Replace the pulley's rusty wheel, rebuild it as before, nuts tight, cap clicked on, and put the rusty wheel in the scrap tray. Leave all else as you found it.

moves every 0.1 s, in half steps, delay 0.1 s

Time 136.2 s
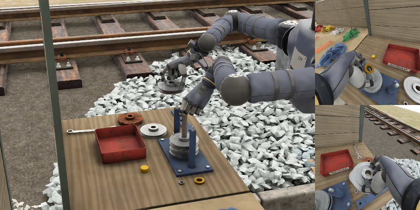C525 R514679685479590462413500550020t516524607i516574608m506545562r490543556l478542551e584633762 L524686633462590522550500587017t516475607i517432609m506455563r490457556l478458551e558634566

L503514499
hold
L500508496
hold
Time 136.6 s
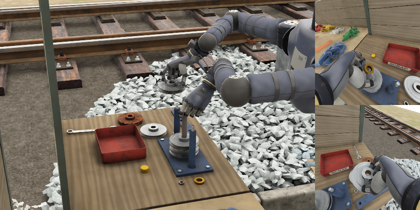C525 R514679685479590462413500550020t516524607i516574608m506545562r490543556l478542551e584633762 L524687633462590522550500586017t517476607i517432608m506455563r490457556l478458551e558635566

hold
hold
L501518498
L501532498
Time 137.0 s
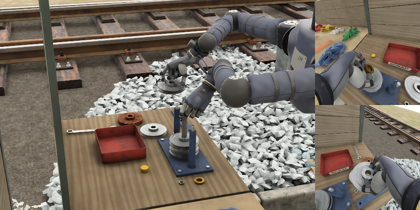C525 R514679685479590462413500550020t516524607i516574608m506545562r490543556l478542551e584633762 L524688633462590522550500587017t517475606i517432608m506455563r490457556l478458551e558635566

L501544498
L500542500t501488496i502512495
L499540502i502511496e500514504
L499542502t502488496
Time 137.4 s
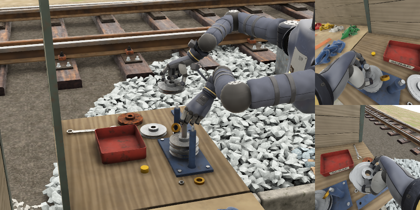C525 R514679685478590462413500550020t516524607i516574608m506545562r490543556l478542551e584633762 L524696633462590522550500587008t516470605i518439605m506455563r490457556l478458551e559639567

L497544501
L497546501i502512495
L496548500
L495546502
